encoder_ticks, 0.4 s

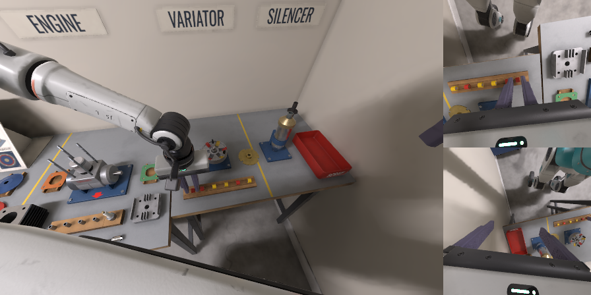R joints -9 130 29 103 -48 94 -152, 372 -347 1174, 0 0 -100, 0 100 0, 128. L joints 110 38 -125 127 -91 63 -73, 341 156 875, 1 0 -100, -38 93 0, 22. Torso joints 372. Base. Head 11 49. Camera 146 15 1337, 64 13 -76, 20 -98 0
1941,3525,2373,3215,1500,3121,317,128,3300,2478,621,3493,1014,2761,1215,22,372,0,0,2048,2178,2609

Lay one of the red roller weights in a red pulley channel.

1941,3525,2372,3217,1499,3120,318,128,3291,2475,618,3487,1008,2758,1213,22,372,0,0,2048,2177,2609
